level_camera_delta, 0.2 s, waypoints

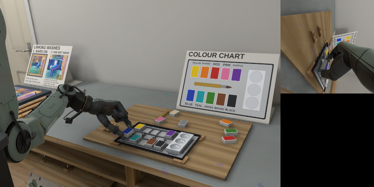R -97 473 928, 65 65 -40, 54 -2 84, 24, tips 19 27 149, 20 85 150, 8 54 76, -13 51 67. Camera 1348, -3 33 94, 100 8 0

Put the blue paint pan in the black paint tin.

R499512501500499500485t501509498i501490498m500500500r500499501
